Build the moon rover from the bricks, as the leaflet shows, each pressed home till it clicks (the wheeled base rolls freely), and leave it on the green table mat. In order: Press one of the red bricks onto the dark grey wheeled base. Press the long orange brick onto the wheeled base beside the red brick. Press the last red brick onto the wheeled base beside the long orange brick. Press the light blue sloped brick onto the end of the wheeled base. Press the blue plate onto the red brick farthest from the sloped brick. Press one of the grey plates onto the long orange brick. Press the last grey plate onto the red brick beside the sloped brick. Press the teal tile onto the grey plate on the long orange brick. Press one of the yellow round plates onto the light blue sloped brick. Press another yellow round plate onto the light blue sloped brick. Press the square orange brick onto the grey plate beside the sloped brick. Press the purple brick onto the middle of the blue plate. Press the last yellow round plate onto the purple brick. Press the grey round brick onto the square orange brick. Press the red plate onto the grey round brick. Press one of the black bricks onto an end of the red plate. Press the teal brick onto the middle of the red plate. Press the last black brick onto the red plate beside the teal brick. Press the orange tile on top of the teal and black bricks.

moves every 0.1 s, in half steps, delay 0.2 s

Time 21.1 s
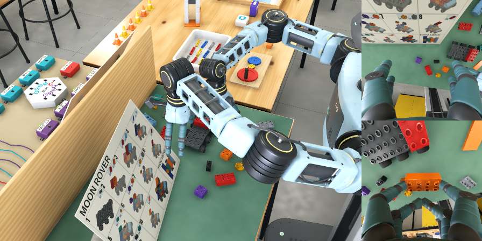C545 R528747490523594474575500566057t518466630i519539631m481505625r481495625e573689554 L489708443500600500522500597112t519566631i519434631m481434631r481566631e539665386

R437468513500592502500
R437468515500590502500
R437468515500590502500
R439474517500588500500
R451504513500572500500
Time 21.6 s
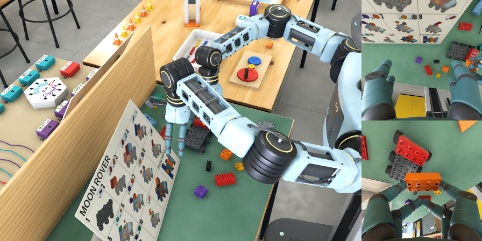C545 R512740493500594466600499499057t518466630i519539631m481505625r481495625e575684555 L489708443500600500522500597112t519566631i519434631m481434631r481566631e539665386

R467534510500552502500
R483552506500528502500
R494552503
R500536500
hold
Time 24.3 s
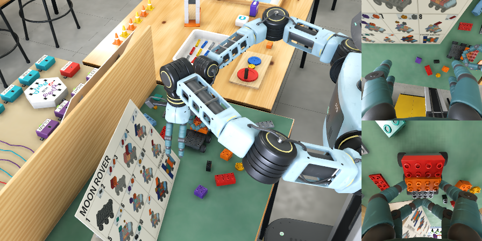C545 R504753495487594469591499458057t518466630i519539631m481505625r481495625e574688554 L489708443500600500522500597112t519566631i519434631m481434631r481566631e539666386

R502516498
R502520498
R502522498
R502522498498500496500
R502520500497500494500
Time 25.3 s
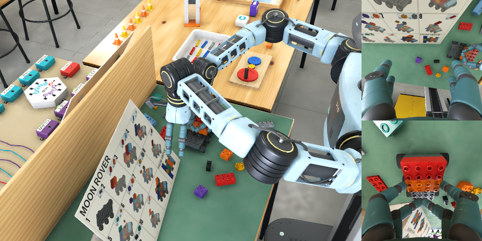C545 R503755495488594468590497457056t518467630i519540631m481505625r481495625e573689553 L489708443500600500522500597112t519566631i519434631m481434631r481566631e539666386

hold
hold
hold
R504500500
hold
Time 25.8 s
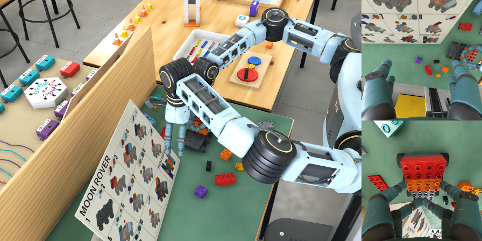C545 R503755495486594469590499457056t518467630i519540631m481505625r481495625e574688554 L489708443500600500522500597112t519566631i519434631m481434631r481566631e539666386

hold
hold
R504498500t500522495i500464491m500489493r500511493 L509498493500484500500
R502498500t500509499i500486499m500496498r500504498 L514498484500468498500
Rt500499500i500501500m500501500r500499500 L523498475500444496500
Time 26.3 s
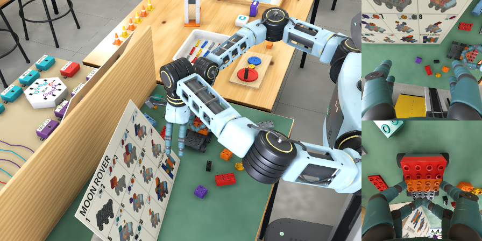C545 R503755495486594469591499457056t518467630i519540631m481505625r481495625e574688554 L489708443500600500522500597112t519566631i519434631m481434631r481566631e539666386

R502494500t500497500i500503500m500503500r500497500 L529498467499428494500
R504476496t500495500i500504500m500504501r500496501 L530498463501416494500e514488460
R507458487500496500500t500485501i500515500m500528505r500472505 L530498461501412492500
R520454458500486500500t500478501i500520500m500540506r500460506 L530496461503412492500
R532464424500476500500t500486500i500513500m500537504r500463504 L530498459503410492500
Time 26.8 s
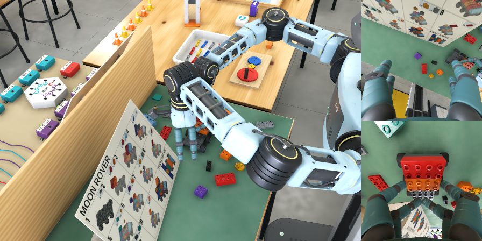C545 R504753495486594469590499457065t518462630i519544631m481509626r481491626e574687554 L494708437503600501477500597112t519566631i519434631m481434631r481566631e542664378

R545482393500466500500t500497500i500503500m500524501r500476501 L525498457503410494500
R549496376500462500500i500495500m500512499 L525498455505410493500
R552504372500458500500i500494500 L523496455506412495500
R554506371500458500500 L523498455506412495500e533498448
R554506371498458502500r500498500 L523498453506410495500
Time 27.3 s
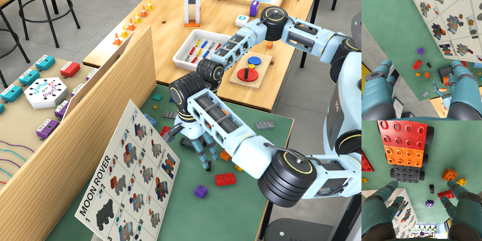C545 R511748477493594467597499476092t518447631i519555631m481550632r481450632e569685546 L499708429505600507423500563112t519566631i519434631m481434631r481566631e547664366

R555508373498458502500m500501500 L523498451506410497500
R551512380498460502500 L523496449506410497500
R548520390498464500500 L523496449506412499500
R534530422498474500500 L522498447508412499500
R521536455 L522498447508410501500
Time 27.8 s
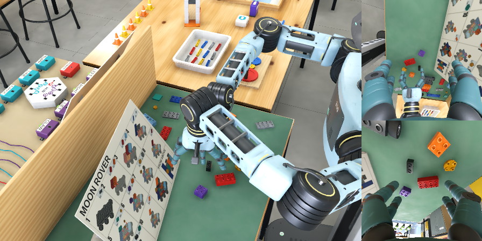C545 R520749453501594466600500504088t518448631i519552631m481552631r481448632e563687534 L503707419501599513400499510112t519566631i519434631m481434631r481566631e553664356

R510530485 L524496445506410501500e547520449
L524496445506410501500e547522453
L526496443504412502500
L528498443504412504500
L530498440504410504500
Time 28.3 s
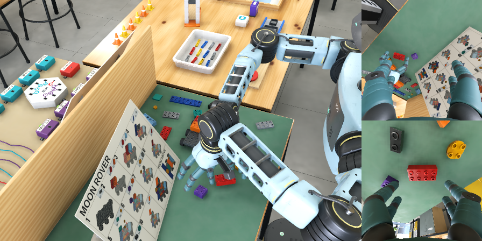C545 R525755442506594466599500515088t518448631i519552631m481552631r481448632e560690526 L507707408490598516415500447112t519566631i519434631m481434631r481566631e563669344

L529498438503410506500
L530498440503412506500
L530498442500418504500
L525498455500432504500
L520496466498450502500
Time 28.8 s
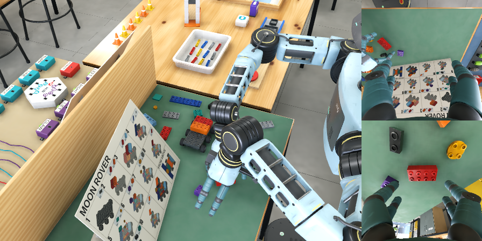C545 R525755442505594466599500515088t518448631i519552631m481552631r481448632e560691526 L512707395478597509465500406112t519566631i519434631m481434631r481566631e572678336

L512498481498472502500
hold
hold
L504498502
hold
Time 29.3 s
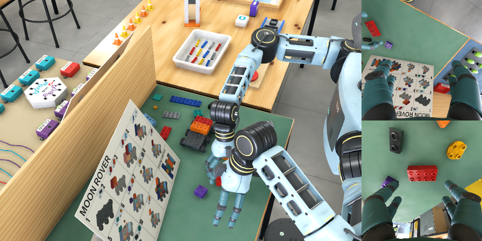C545 R525755442505594466599500515088t518448631i519552631m481552631r481448632e560691526 L515707387474596501499500400112t519566631i519434631m481434631r481566631e576683333

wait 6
L504498504
hold
L504496504
hold
hold
hold
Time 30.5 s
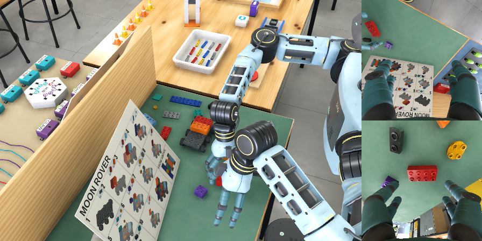C545 R525755442505594466599500515088t518448631i519552631m481552631r481448632e560691526 L515707388474597500498500400112t519566631i519434631m481434631r481566631e576682333

R504514502t500504500i500496500m500495500r500503500
R504530504500498500500
R506540503t500504500i500496500m500495500
R504536504t500504500i500496500m500496500r500503500
R504524502r500503500
Rr500503500
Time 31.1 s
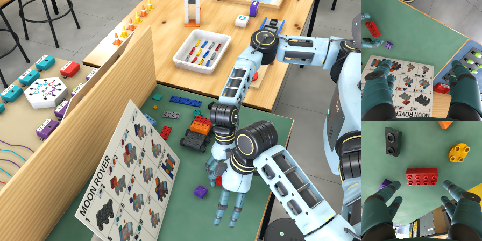C545 R525759442506594466599500516081t518451631i519549631m481548631r481450632e560692526 L515706387474597500499500400112t519566631i519434631m481434631r481566631e575682333

Rt500502500i500495500m500495500r500504500
Rt500508500i500487500m500487500r500511500
Rt500502500i500497500m500497500r500502500
Rt500498500i500503500m500504500r500499500
hold
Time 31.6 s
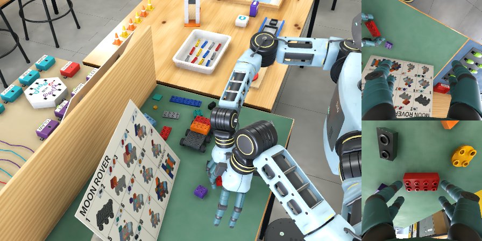C545 R525763442506594466599500516070t518456631i519543631m481542631r481456632e560694526 L515706388474597500499500400112t519566631i519434631m481434631r481566631e576682333

hold
R500498502
hold
hold
hold
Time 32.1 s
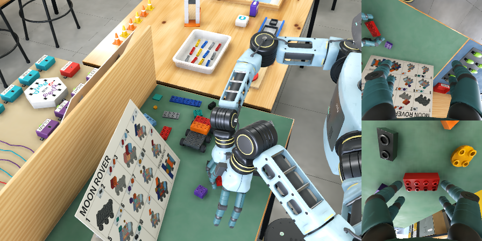C545 R525762442506594466599500516074t518455631i519545631m481545631r481455632e560694526 L515706388474597500499500400112t519566631i519434631m481434631r481566631e575682333

Rt500505500i500495500m500494500r500504500
Rt500511500i500489500m500488500r500510500
Rt500511500i500489500r500510500
Rt500511500i500489500m500488500r500511500
Rt500499500i500501500m500488500r500511500
Rm500488499r500512499
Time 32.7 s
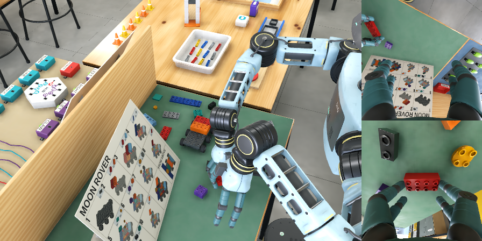C545 R525762442506594466599500516060t518463632i519539632m481535631r481463632e560694526 L515706388474597500499500400112t519566631i519434631m481434631r481566631e575682333

Rm500488499r500513499
Rt500510498i500486498m500489497r500512497
Rt500521496i500471494m500479492r500522492
Rt500529492i500459487m500471485r500530485
Rm500476487r500524487
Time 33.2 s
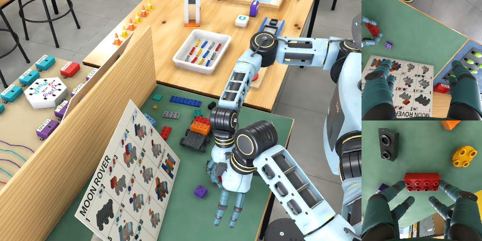C545 R525762442506594466599500516059t518464631i519539631m481519630r481480630e560694526 L515706388474597500499500400112t519566631i519434631m481434631r481566631e575682333

Rt500529492i500457486m500484492r500515492
Ri500457485m500486493
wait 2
R502478504500502500500
R503458508500504500500
R500434520500510500500
R498426532500518500500
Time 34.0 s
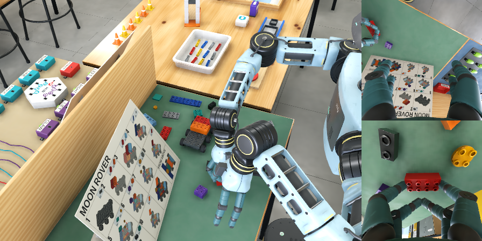C545 R525761443506594466599500515057t518466630i519539631m481505625r481494625e560693526 L515706387474597500499500400112t519566631i519434631m481434631r481566631e575682333

R496432539500522500500
R496450535500520500500
R498472522
R499486510
hold
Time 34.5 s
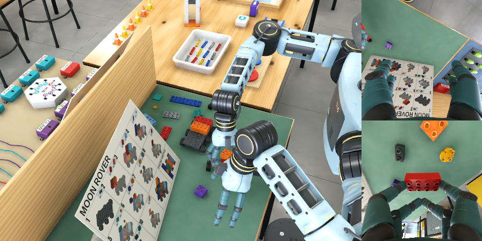C545 R524749448501594466600500504057t518466630i519539631m481505625r481494625e562686532 L515706388474596500498500400112t519566631i519434631m481434631r481566631e576682333

R502498502
hold
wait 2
B500500499
B504504492
B510510478
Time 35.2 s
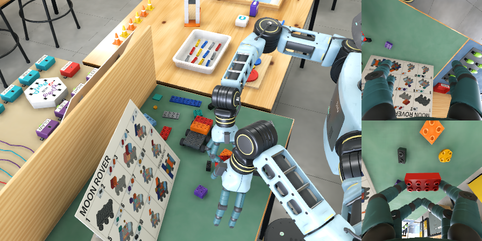C545 R524747449501594466600500502057t518466630i519539631m481505625r481494625e563685533 L515706388474597500499500400112t519566631i519434631m481434631r481566631e576682333

B517517461
B523523447
B529528436
B532530429
B533531426
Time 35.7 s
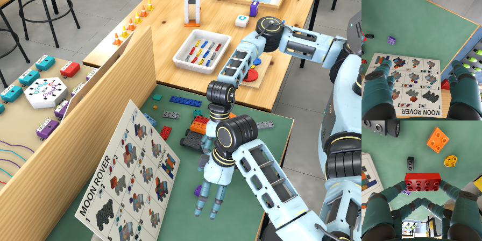C545 R517747456497594466600500492057t518466630i519539631m481505625r481494625e564686535 L503706395474596503489500401112t519566631i519434631m481434631r481566631e557682335

B532530428
B530528434
L507498501 B525524444
B519519457
B512512472
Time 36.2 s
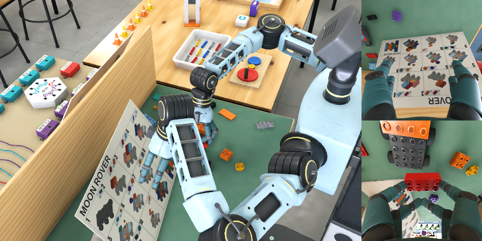C545 R500747476488594468594500465057t518466630i519539631m481505625r481494625e568685540 L470707421476597510462500407112t519566631i519434631m481434631r481566631e503682350

hold
hold
hold
hold
hold
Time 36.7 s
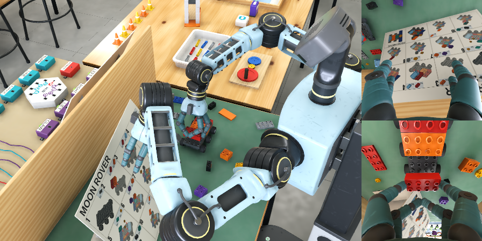C545 R498747481486594469591500459057t518466630i519539631m481505625r481494625e569685541 L464706429476596512456500410112t519566631i519434631m481434631r481566631e495682354

hold
hold
hold
R506496501
R509488511
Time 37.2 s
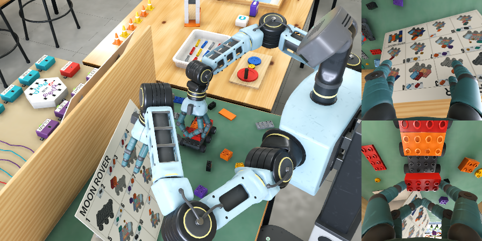C545 R497747481486594469591500459057t518466630i519539631m481505625r481494625e569686540 L464707429477597512456500410112t519566631i519434631m481434631r481566631e495682354

R513480520
R518480533500502500500
R521488539
R519504531
R510516517
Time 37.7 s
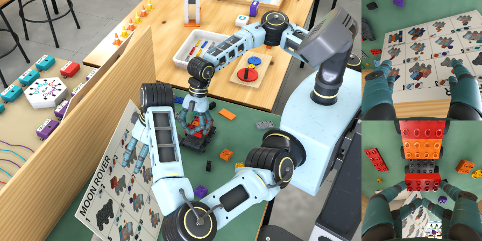C545 R499745485486594469591500458057t518466630i519539631m481505625r481494625e572684543 L464707429477597512456500410112t519566631i519434631m481434631r481566631e495682354

R505518504
hold
hold
hold
hold
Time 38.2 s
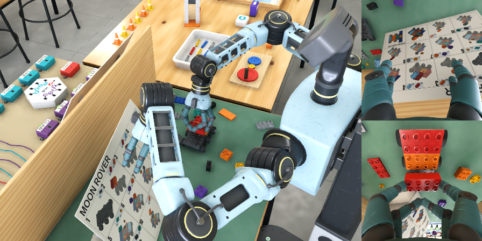C545 R501747488486594469591500458057t518466630i519539631m481505625r481494625e573685545 L464707429477597512456500410112t519566631i519434631m481434631r481566631e495682354

hold
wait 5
R501504502
R500510500499498498500
R500518500
R500524500
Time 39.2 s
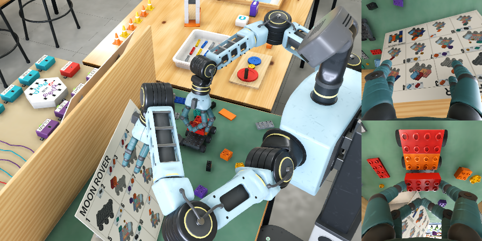C545 R501747488486594469591500458057t518466630i519539631m481505625r481494625e573686545 L464707429476597512456500410112t519566631i519434631m481434631r481566631e495682354

R503524501
R504520502
R504514502
R503510501
R503508501
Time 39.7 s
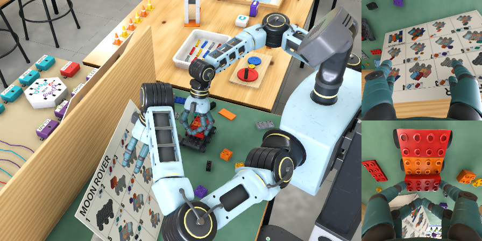C545 R500752488487594468591499459057t518466630i519539631m481505625r481494625e572688544 L464707429477597512456500410112t519566631i519434631m481434631r481566631e495682354

R504506500
R504508500
R504510500
R502512499
R502516499
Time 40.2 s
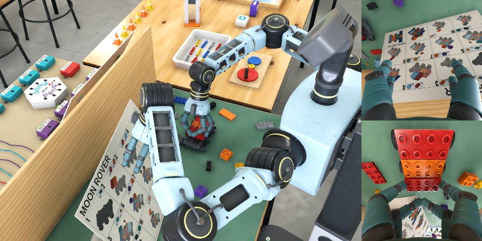C545 R500754488487594468591499459057t518466630i519539631m481505625r481494625e572689544 L464707429477597512456500410112t519566631i519434631m481434631r481566631e495682354

R502520499500500500500
R502522499
R502520499498500497500
R502516499497500495500
R503516501
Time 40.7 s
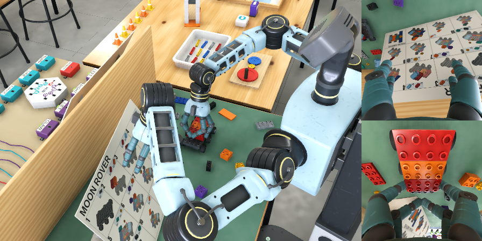C545 R500755488487594469591499459056t518466630i519539631m481505625r481494625e572690544 L464707429476596512456500410112t519566631i519434631m481434631r481566631e495682354

hold
R506506501498500501500
R506498501499500503500
R506498501500498504500
R504498500499498503500 L503498501
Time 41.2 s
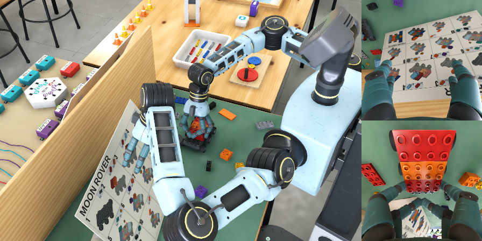C545 R500755488488594468591498458056t518466630i519539631m481505625r481494625e572690544 L464707429476596512456500410112t519566631i519434631m481434631r481566631e495682354

hold
hold
hold
hold
hold
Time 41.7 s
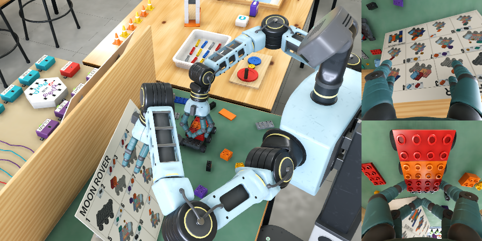C545 R500755488487594468591499459056t518466630i519539631m481505625r481494625e572690544 L464707429477597512456500410112t519566631i519434631m481434631r481566631e495682354

Rt500516497i500475496m500492496r500508496 L509494523500504500500t500489500i500511500m500511500r500489500
R503498501t500502500i500498500m500499500r500501500 L516490549499508498500t500488500i500512500m500512500r500488500
Rt500498500i500502500m500502500r500498500 L525484583499514498500t500489500i500511500m500511500r500489500
R504494502t500496500i500504500m500504500r500496500 L531482608499518498500t500489499i500511499m500511499r500489499
R506474506501504502500t500491500i500508500m500515502r500485502 L537478625499520498500t500489500i500511500m500511500r500489500
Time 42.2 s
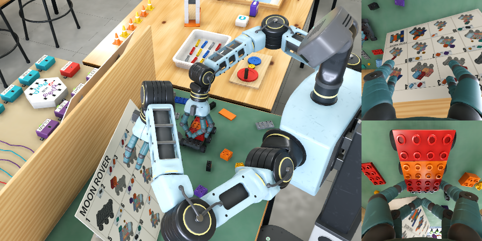C545 R500755488487594468591499459058t518466630i519540631m481505625r481493626e572690544 L464706432477597512454500411100t519557632i519442632m481442632r481558632e494680356

R510452513501510502500t500483500i500517499m500533505r500468505 L538478631501522497500t500489500i500511500m500511500r500489500
R528442539502530499500t500490500i500511500m500533505r500468505 L539478633501522497500t500488500i500512500m500512500r500488500
R549446568502554499500t500498500i500503500m500526503r500476503 L539480633501524497500t500488500i500511500m500511500r500489500
R568456596503576498500i500494500r500487500 L538486634501522497500t500489500i500511500m500511500r500489500
R578464612503588498500i500492500m500507500r500493500 L533496634501522497500t500495500i500506500m500506500r500494500
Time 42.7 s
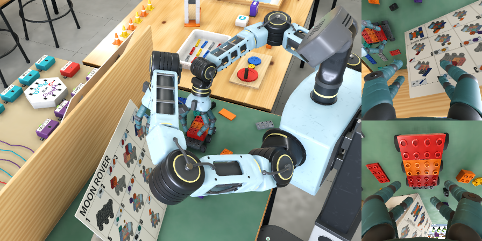C545 R502748491484594470587499450087t518451631i519554631m481535631r481464631e578684548 L471702459481597513441499419064t519539631i519459631m481459631r481541631e488660379

R583468620504592495500e616458544 L522520632500520496500t500496500i500505500m500505500r500495500
R583472620503594493500e614466533 L508544624498518497500t500499500i500502500m500502500r500498500
R584472622502594492500e613472524 L492570610497512495500t500493498i500510498m500510498r500490498
R586472621500594493500 L479590592497508495500t500499500i500503500m500503500r500497500
R586472621502594492500 L469604575497504495500t500494499i500510498m500510498r500490498
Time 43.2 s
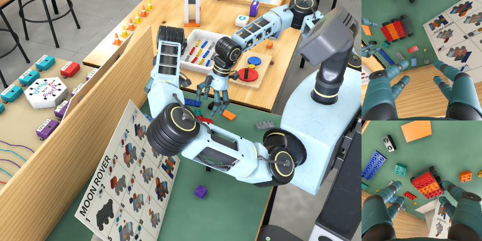C545 R516741513472595485547500412077t518454631i519547631m481545631r481455631e598677557 L476703484485598513431499427047t519531631i519467631m481467631r481533631e487656400

R584474615500590493500 L463612562497502495500t500503501i500498501m500498501r500502501
R570478595500574493500 L460616557497502495500
R553484571501556494500 L458618554497500495500i500496501m500496501r500504501
R531492542502532496500 L457620552495500496500t500501500
R514496519502516496500 L456620550495500496500
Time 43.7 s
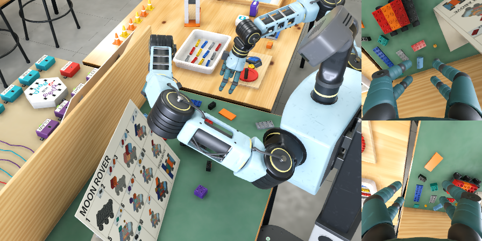C545 R534735539473596504480498402077t518454631i519547631m481545631r481454631e623677559 L469727502491599509429500430042t519529631i519471631m481471631r481529631e485668423

L462616545496500498500
L467608539499500498500
L478590525500500500500
L488568512
L497540502
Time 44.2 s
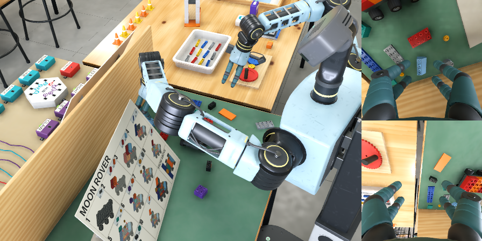C545 R537734543475597508470500405077t518454631i519547631m481545631r481454631e625677559 L462749512495600505429500430043t519530631i519471631m481471631r481529631e487681436

hold
L500504496
hold
L500500496500500500500
hold
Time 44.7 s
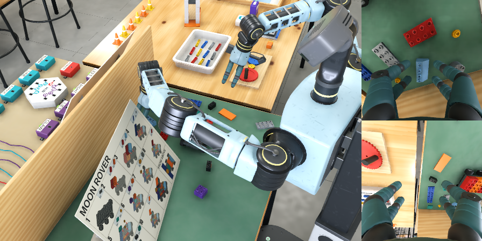C545 R537734543475597508470500405077t518454631i519547631m481545631r481454631e624677559 L460758513495600505429500430043t519530631i519471631m481471631r481529631e489687440

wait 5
R500498496 L500498496
L499498494
hold
R500500496
hold
hold
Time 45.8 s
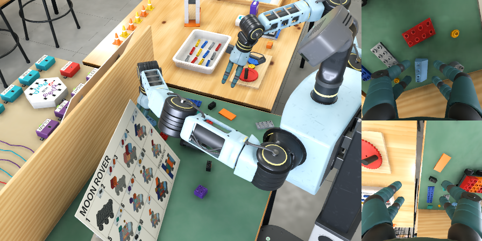C545 R537734543475597508470500405077t518454631i519547631m481545631r481454631e624677559 L460758513495600505429500430043t519530631i519471631m481471631r481529631e489687439

hold
L501512497
L502524499
L502530499
R501498497 L502528499
L501524497
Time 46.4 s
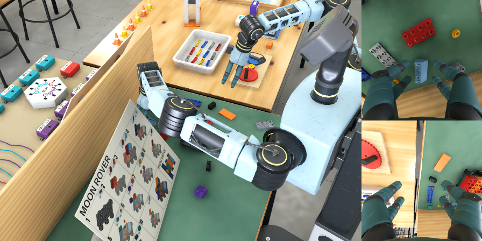C545 R537735543475597508470500405077t518454631i519547631m481545631r481454631e624677559 L460759513495600505428500430043t519530631i519471631m481471631r481529631e489688440

L502522496
L502514496502500499500
hold
hold
L500498496500500500500
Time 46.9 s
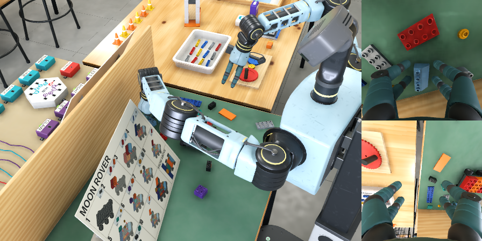C545 R537734543475597508470500405077t518454631i519547631m481545631r481454631e624677559 L460765513495600505429500430043t519530631i519471631m481471631r481529631e489691440

hold
hold
Lt500488500i500512500m500512500r500488500
hold
Lt500488500i500513500m500513500r500487500
Lt500497500i500505499m500505499r500495499
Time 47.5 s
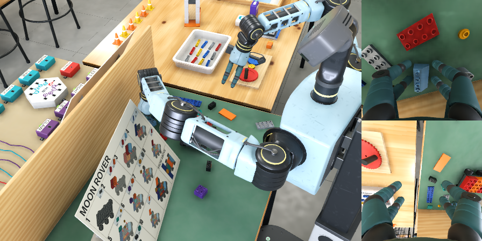C545 R537734543475597508470500405077t518454631i519547631m481545631r481454631e624677559 L460765513495600505429500430033t519524631i519475631m481475631r481525631e489691440

Lt500496498i500507497m500509497r500492497
Lt500494497i500511495m500514494r500486494
Lt500493497i500512495m500515494r500486494
Lm500513495
Li500506497
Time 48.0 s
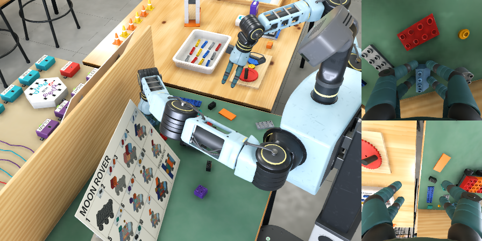C545 R537734543475597508470500405077t518454631i519547631m481545631r481454631e624677559 L460765513495600505429500430011t519514629i519487629m481482631r481518631e489691440

L501502497i500503499
Lr500488496
hold
L501502497500502500500
L500502496500518500500
L501502494500534500500
L500502493499548498500
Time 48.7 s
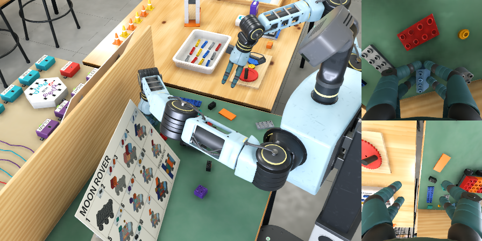C545 R537734543475597508470500405077t518454631i519547631m481545631r481454631e624677559 L460765513495600505428500430003t519511628i519492627m481483630r481517630e489691440

L502502492499554498500t500501500
L504502491501558497500t500503501i500497501m500508497r500492497
L505504490502558499500t500505502i500494502m500505499r500494499
L505504490501558497500m500505498
L505504490499556498500r500492498
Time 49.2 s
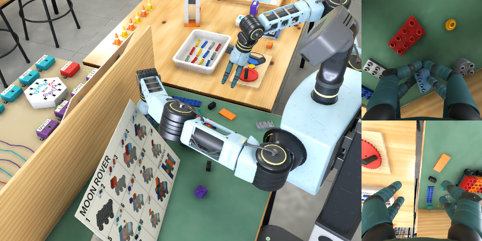C545 R537734543475597508470500405077t518454631i519547631m481545631r481454631e624677559 L460764512496600506411499455002t519511628i519493627m481483630r481519630e488692439

L505506490499556498500
L505506490499550498500
L506506491499536498500
L506506494
hold
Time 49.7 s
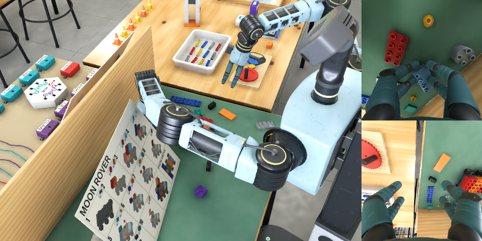C545 R537734543475597508470500405077t518454631i519547631m481545631r481454631e624677559 L460764511499600507400499492011t519515630i519488629m481482630r481520630e486692436

hold
hold
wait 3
R476496507499500494500t500504500i500497500m500497500r500502500 L503504498499502498500
R449492517497500488500t500506500i500489500m500494500r500510500 L503500498500500500500t500502500i500497501m500503499r500494499
R412488528495500480500t500506500i500494500r500505500 Lt500508501i500490502m500496500r500501500
